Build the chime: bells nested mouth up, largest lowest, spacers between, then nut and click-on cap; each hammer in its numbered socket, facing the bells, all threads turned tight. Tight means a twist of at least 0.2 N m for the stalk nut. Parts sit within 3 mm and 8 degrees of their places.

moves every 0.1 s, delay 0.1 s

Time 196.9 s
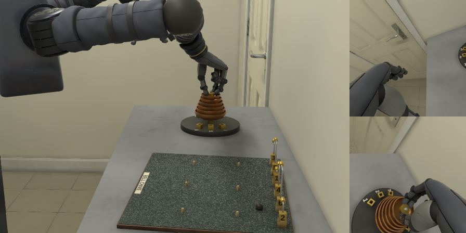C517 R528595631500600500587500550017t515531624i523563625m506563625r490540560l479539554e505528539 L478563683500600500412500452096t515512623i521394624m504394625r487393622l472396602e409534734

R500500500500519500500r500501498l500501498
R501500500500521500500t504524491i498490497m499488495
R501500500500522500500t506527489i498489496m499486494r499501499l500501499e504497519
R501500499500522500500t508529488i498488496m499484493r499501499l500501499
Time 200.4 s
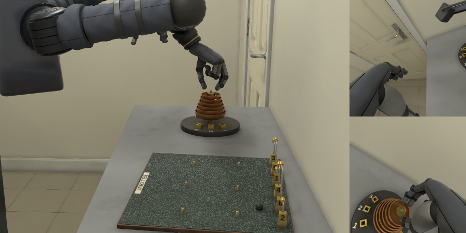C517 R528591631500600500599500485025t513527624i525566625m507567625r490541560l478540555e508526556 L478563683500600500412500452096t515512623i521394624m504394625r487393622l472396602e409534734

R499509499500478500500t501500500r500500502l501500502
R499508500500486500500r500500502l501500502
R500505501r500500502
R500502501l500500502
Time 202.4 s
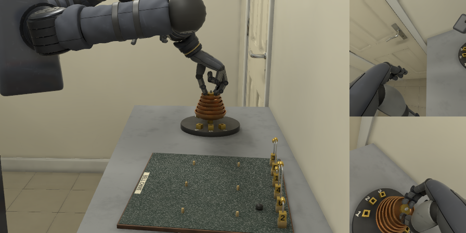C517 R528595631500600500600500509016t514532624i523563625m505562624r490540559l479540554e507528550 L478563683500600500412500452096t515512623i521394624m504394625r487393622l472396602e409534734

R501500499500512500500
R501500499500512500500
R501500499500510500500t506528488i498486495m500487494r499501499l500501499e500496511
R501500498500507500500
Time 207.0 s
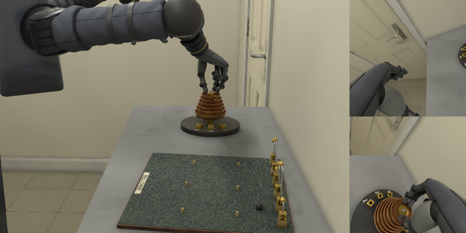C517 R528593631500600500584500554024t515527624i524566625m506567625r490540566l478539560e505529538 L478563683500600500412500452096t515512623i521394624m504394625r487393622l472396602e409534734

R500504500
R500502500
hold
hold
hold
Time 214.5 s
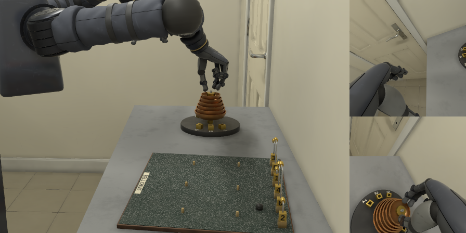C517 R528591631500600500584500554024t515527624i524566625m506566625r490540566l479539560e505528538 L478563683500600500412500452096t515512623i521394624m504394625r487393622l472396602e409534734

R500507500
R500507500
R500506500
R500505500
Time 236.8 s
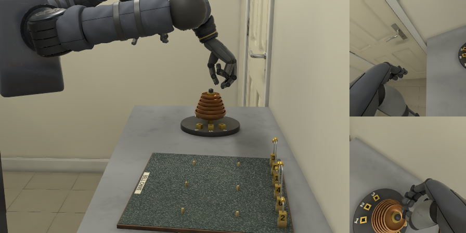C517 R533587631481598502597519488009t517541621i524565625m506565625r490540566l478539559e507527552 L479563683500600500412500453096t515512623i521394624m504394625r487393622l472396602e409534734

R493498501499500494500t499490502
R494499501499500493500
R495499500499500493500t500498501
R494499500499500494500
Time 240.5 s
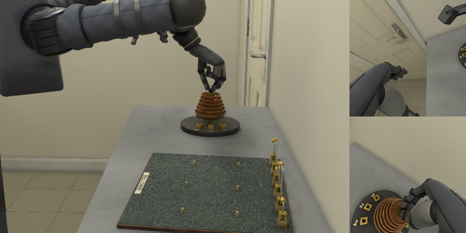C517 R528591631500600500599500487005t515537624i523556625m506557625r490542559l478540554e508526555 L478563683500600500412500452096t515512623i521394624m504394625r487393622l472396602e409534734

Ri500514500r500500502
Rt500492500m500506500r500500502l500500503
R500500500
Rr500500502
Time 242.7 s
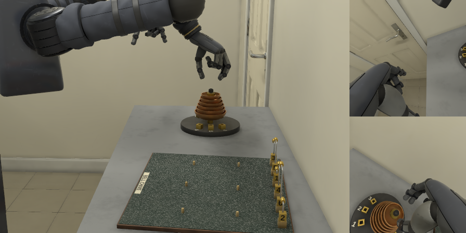C517 R528582631500600500599500487040t515519624i524575626m506574625r490541566l479539560e507522554 L478563683500600500412500452073t515512623i516395624m505453589r489457589l478454594e409534734

Lm500502493l500501480
Lm500501495r500500498l501499495
Lr500500498l501500498
Lm500500498
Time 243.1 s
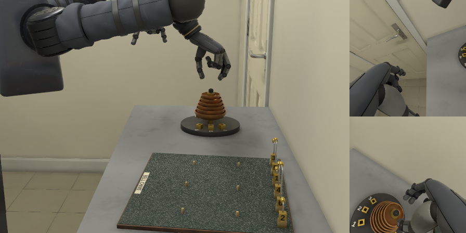C517 R528582631500600500599500487040t515519624i524575626m506574625r490541566l479539560e507522554 L478563683500600500412500452072t515512623i515395624m506457575r490460570l479462562e409534734

Lr500500498l500500498
Lr500500498
Rt500494501i499507501m500493497
Rt500484501i496518501m499478483 Ll500499499
Rt500477500i495525499m499471462
Rt500477498i494519498m500481462
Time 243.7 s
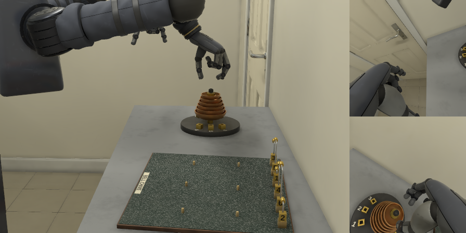C517 R528582631500600500599500487046t515512625i523583627m506564619r490541566l479539560e507522554 L478563683500600500412500452072t515512623i515395624m506457574r490460566l479461560e409534734

Rt500484497i495513497m501493472
hold
Rm501499494
Rm500500497
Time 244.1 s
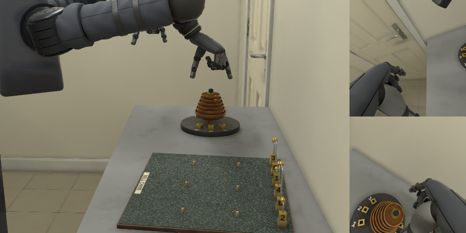C517 R528582631500600500599500487070t515489623i516605624m506544578r490541566l479539560e507522554 L478563683500600500412500452072t515512623i515395624m506457574r490460566l478461559e409534734

Rm500500498
hold
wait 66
R501501488t500511502i499495502 L504497498496502497500t500495502i500511502
R502502474501500500500t500518502i499489502e496500473 L508495496491504494500t500488502i500517502
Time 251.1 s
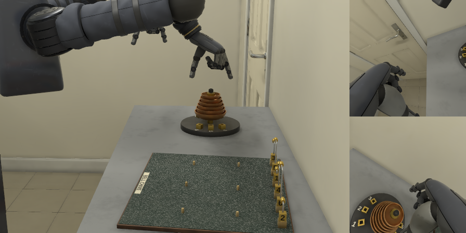C517 R528582631500600500599500487071t515489623i516606624m506544575r490541566l479539560e507522554 L478563683500600499412500453071t515512623i515395624m506457574r490460566l478461559e409534734

R502504459t500516501i500489501e492501457 L512492494486506491500t500489501i500515501
R503504450502500500500t500512500i500491500 L514490493482508488500t500489500i500511500
R503505446502500500500t500512500 L514490493480509487500t500491500i500511500
R503505445502500500500t500514500i500492499 L513490493480509486500t500489500i500511500
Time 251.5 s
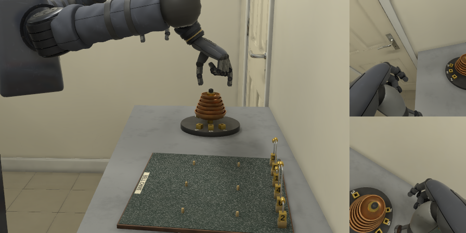C517 R530584613500600502599500487044t515508624i515591626m506544575r490541566l479539560e504524538 L484559679513596477408504461047t515498625i515415626m506457574r490460566l478461559e404539737

R504506445502500499500t500512500i500491500 L508491493480508486500t500489500i500511500
R504506445t500509500i500490500e469514447 L502491493480508487500t500490500i500512500
R503506445501500500500t500508500i500489500e464514449 L494491494480509487500t500491500i500506500
R503504445502500500500t500507500i500488500 L488491494479509486500t500491500i500506500
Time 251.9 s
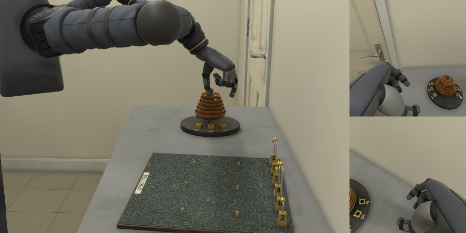C517 R532586590501600505599500487024t515523625i515580626m506544575r490541566l479539560e493530513 L488555675526582449405513471026t515485625i515429626m506457574r490460566l478461559e394549739

R503505445502500500500t500502500i500487500 L482492494479509486500t500490500i500504500
R503505445502500500500t500503500i500494500 L477492494480509487500t500497499i500507499
R504506445502500500500t500501499i500497499 L474492494480509487500t501488497i502515496m500500497r500499498l501500498
R504505445t501507498i501494498m500500498r500500498l500501498 L474492494481508488500t500498499i500502499m500499500r500499500l501500500
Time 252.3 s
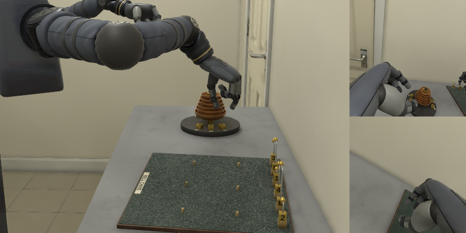C517 R533589566501600509599500488013t515528625i515567626m506543574r490541566l479539560e475539494 L480550672532557424405524478014t515476624i515436625m506457574r490460566l478461559e378557741

R504505445501500499500t500499500i500499500m500500499r500499500l501500500 L479494496485506490500t500492499i501505499m500500499r500500499l500500499e470506498
R504506445502500499500t500502500i500497500r500500499l500500499 L486496497489504493500t499502501i499492502m500500502r500500501l500500501e481505498
R504506445502501500500t500502500i500497500m500500497r500500497l500500498 L493498498494503496500t500499500i500499500m500500501e492504498
R504506445502500500500t500504499i500495499l501500497e463517491 Lt500503501i499494501
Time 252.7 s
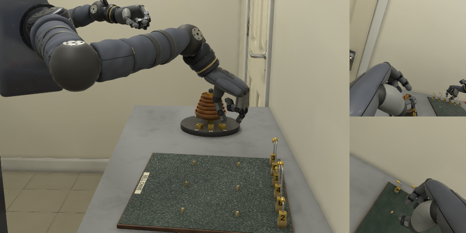C517 R535591543501599511599500488009t515530624i516564625m506543573r490540565l479539559e455547484 L472547669532536412408533480008t515470624i516438625m506457574r490460566l479461559e365560740

R504506445502500500500t499498501i499502501m500500502r500500502l501500501e468515494
R504506445i499503501m500500502r500500502l500500502e473512496
R504505445501500499500t500497501m500500502r500500502l500500502e479508498
R504505445502500499500m500500501r500500501l500500501e483508499
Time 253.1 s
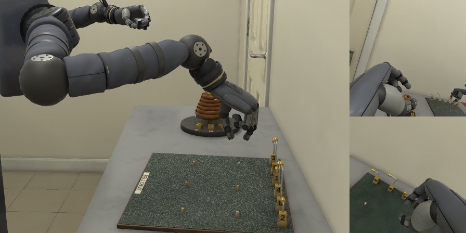C517 R538593519501599514599501487010t515529625i515564626m506543573r490540565l479539559e441553481 L471547669531536412408533481012t515472624i516435625m506456574r490460566l479461559e364560740

R503505445502500500500
R504505445502500500500
R504506445
R504506445501500499500e501505501
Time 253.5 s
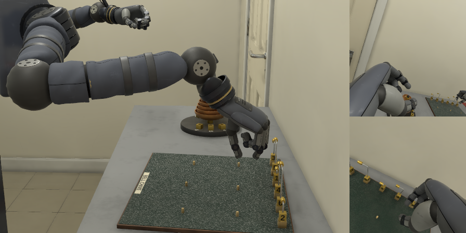C517 R540596496501598518599501487010t515529625i515565626m506543574r490540566l479539560e436555480 L471547669531536412408533481012t515472624i516435625m506456574r490460566l479461559e364560740

R504505446502500499500e506506502
R506506447e513503502
R516510456501500500500
R525514467
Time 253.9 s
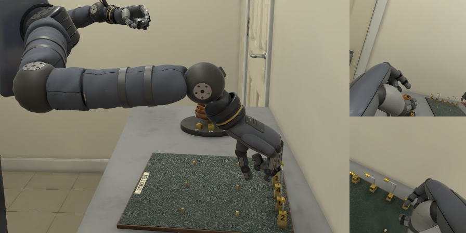C517 R542598473502598520599500488010t515529625i515565626m506543574r490540566l479539560e438556481 L471547669531536412408533481012t515472624i516435625m506456574r490460566l479461559e364560740

R528513483 L501500501
R524510494
R514505500
hold
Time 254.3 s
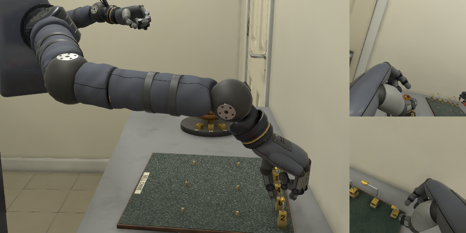C517 R553603467502598521599501488010t515529625i515565626m506543574r490540566l479539560e452553483 L472547669531536412408533481012t515472624i516435625m506456574r490460566l479461559e364560740

hold
hold
R500508502
R500516503
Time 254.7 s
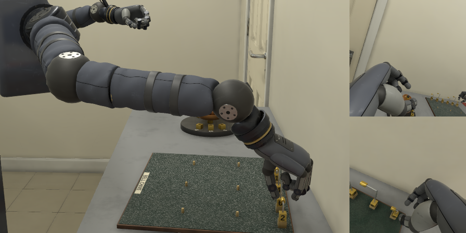C517 R553604467502598520599500487010t515529625i515565626m506543574r490540566l479539560e453552484 L471547669531536412408533481012t515472624i516435625m506456574r490460566l479461559e364560740

R500521504
R500521504
R500517504
R500513503
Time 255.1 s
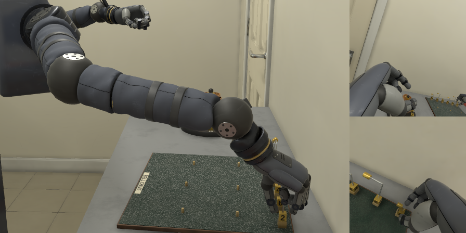C517 R553612469502598520599500487010t515529625i515565626m506543574r490540566l479539560e453553484 L472547669531536412408533481012t515472624i516435625m506456574r490460566l479461559e364560740

hold
hold
hold
R499500500
Rt500505500i501495500
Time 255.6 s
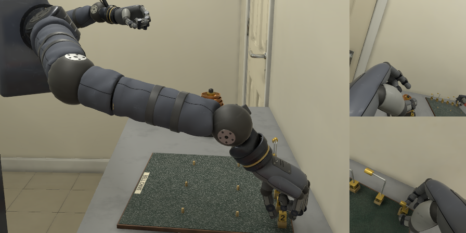C517 R553615469502598520599500487010t515529625i515565626m506543574r490540566l479539560e454553484 L472547669531536412408533481012t515472624i516435625m506456574r490460566l479461559e364560740

Rt500506500i501494500
R500500500t500506500i501493500
Rt500505500i501494500
Rt500504498i500495498
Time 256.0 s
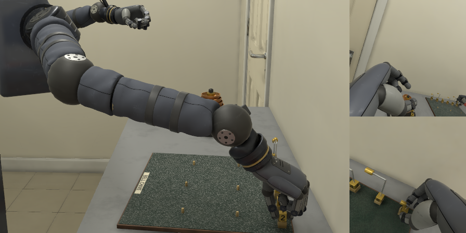C517 R553615469502598520599500487003t515533625i516560626m506543574r490540566l479539560e454553484 L472547669531536412408533481012t515472624i516435625m506456574r490460566l479461559e364560740

Rt501510497i501490496m500500498r500500498l500500498
Rt501515494i502486494m500500497r500500497l501500497
Rm500500497r500500497
Rt501516495i502486495m500500497r500500497l501501497
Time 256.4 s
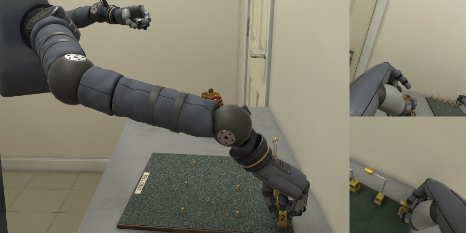C517 R553615469502598520599500487002t515534624i516558625m506543572r490540564l479539557e454553484 L472547669531536412408533481012t515472624i516435625m506456574r490460566l479461559e364560740

Rt502515495m500500497r500500497
Rm500500497r500500497l500500498
Rm500500497r500500497l500500498
hold
R500499500i503485495m500500497r500501497l500501498
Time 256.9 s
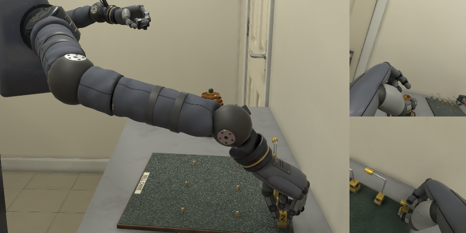C517 R553615469502598520599500487001t515535624i516558626m507544568r490540560l479540554e454553484 L472547669531536412408533481012t515472624i516435625m506456574r490460566l479461559e364560740

R500494500
R499488500m500500497l500501498
R494484501m500501498r499501499l500501499
R486482502
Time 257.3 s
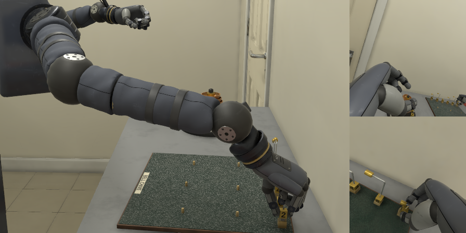C517 R553612469502598520599500487001t515535624i517558626m507544564r490541557l478541552e453553484 L472547669531536412408533481012t515472624i516435625m506456574r490460566l479461559e364560740

R476478508501499500500e471510494
R469476515503497500500r500502499
R473478529504494500500
R482481542506491500500
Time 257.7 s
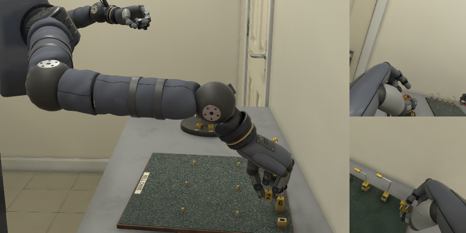C517 R544604473502598522599500489002t515535624i517558626m507545563r490542556l478541551e442556481 L472547669531536412408533481012t515472624i516435625m506456574r490460566l479461559e364560740

R490484550507490500500
R492486551507489501500e496503500
R492486551507489501500e498505501
R491486550508489500500
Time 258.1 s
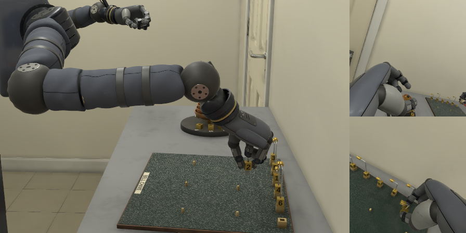C517 R538596492499595530600501503002t515535624i517558626m507545563r490543556l478541551e436557480 L472547669531536412408533481012t515472624i516435625m506456574r490460566l479461559e364560740

R491486550508490500500
R491486550507490501500 L501501499499500501500
R492486550507489501500e506502501 L508505496497502504500
R492486550508489500500 L516510491494505508500
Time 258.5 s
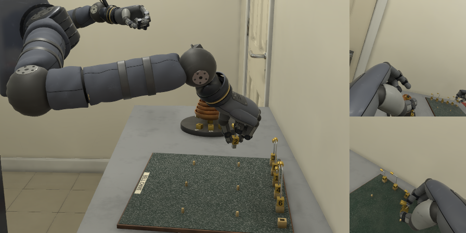C517 R534590514493592539598500518002t515535624i517558626m507545563r490543556l478541551e435558481 L472547669531535412407533481012t515472624i516435625m506456574r490460566l479461559e365560740

R493486550508490500500 L525515485490508513500
R492487550507490500500 L531520481488510516500
R492487550507489500500t503514495 L533522479487511518500
R492486550507489501500e516498502 L534522478486511519500
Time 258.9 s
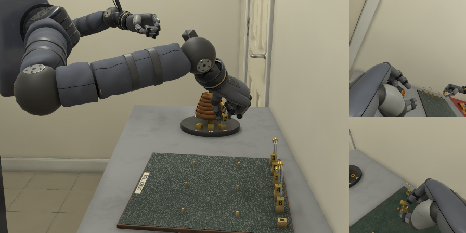C517 R529584535486588546594498533002t515535624i517558626m507545563r490543556l478541551e439558481 L481553663516527405402514488012t515472624i516435625m506456574r490460566l479461559e379568738

R492485550507490501500 L534522478486511518500
R492486549507490500500 L534523477487511518500
R491486549507490500500 L533523477487510518500
R491486550507490500500 L533523477487510519500
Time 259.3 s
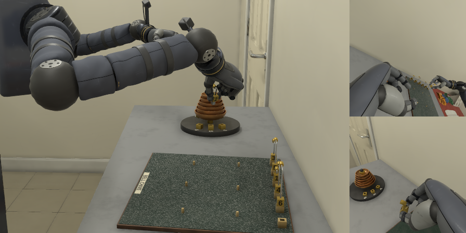C517 R525578557478583552588495547002t516535624i517558626m507545563r490543556l478541551e447555482 L495562654494508400401486505012t515472624i516435625m506456574r490460566l479461559e400578729

R491486550508490500500 L532523477487511519500
R492486550508490500500 L533523477486511518500
R492486550507490500500 L533524477486510518500
R492487550507490500500 L532523476487510518500e541499457
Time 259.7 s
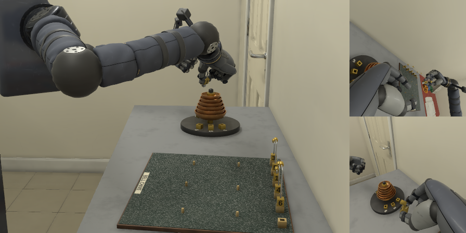C517 R521572578469577556580489559002t516535624i517558626m507545563r490543556l478541551e457549485 L508571644478483404411464526012t515472624i516435625m506456574r490460566l479461559e419583714

R492487549507490500500 L529519471487510518500
R492487545506491500500 L524513466488509517500
R493489536505493500500 L510500459492506511500
R495492525504495500500 L496486458497503505500
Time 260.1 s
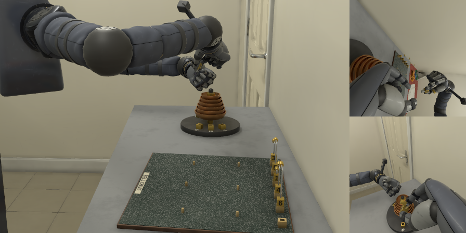C517 R517567599460571558571484569002t516535624i517558626m507545563r490543556l478541551e471540491 L520578632472458414428450548012t515472624i516435625m506456574r490460566l479461559e435583694

R497495513503497500500 L489484465
R498498505 L491487475
L496493487
hold
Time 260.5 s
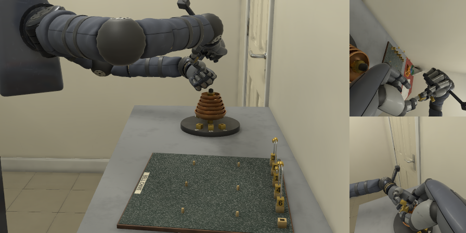C517 R515564606457569558567481572002t516535624i517558626m507545563r490543556l478541551e476537495 L518572617471455416431448551012t515472624i516435625m506456574r490460566l479461559e436584690

hold
hold
hold
hold
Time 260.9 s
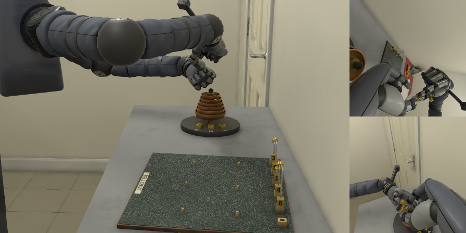C517 R516564606458569559567481571002t516535624i517558626m507545563r490543556l478541551e476537495 L518571616471455416431448551012t515472624i516435625m506456574r490460566l479461559e436584690

L498497495500499501500
L496494490e498500505
L494492487499499501500e498500504
R500499500t503514496i501485494 L494491487
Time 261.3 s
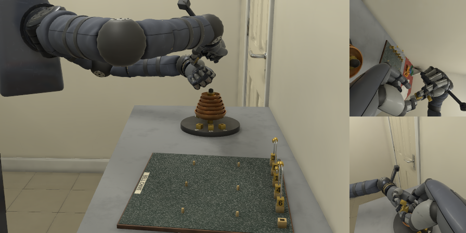C517 R516565606457569559567481571002t516535624i517558626m507545563r490543556l478541551e476537495 L517570614472454415431448551012t515472624i516435625m506456574r490460566l479461559e436585691

L495493488500499501500
L497495491
L498497495
hold
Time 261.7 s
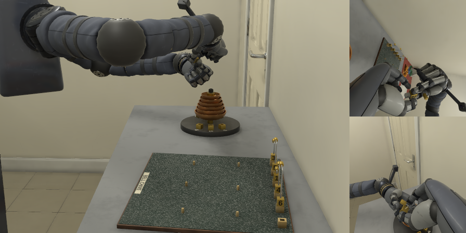C517 R516564606458569559567481571002t517534624i516558625m507545563r490543556l478541551e476537495 L515567609474454415431447550012t515472624i516435625m506456574r490460566l479461559e435585692

hold
hold
Lt500494500i500504500
hold
Li500504500
